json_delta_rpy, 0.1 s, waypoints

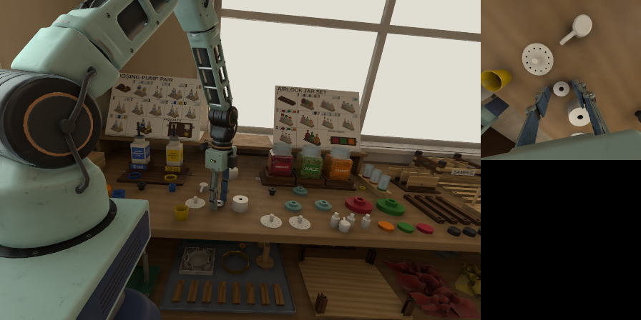R 434 -212 886, -1 0 -100, 89 -45 0, 54. Base. Camera -259 -239 1289, 94 -5 -35, -2 -100 8

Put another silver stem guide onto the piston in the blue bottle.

{"arm": {"rotation": {"roll": -0.1, "pitch": 0.4, "yaw": -0.5}, "grip": 0.06}, "base": {"forward": 0.0, "left": 0.5, "turn_left": 0.0}}
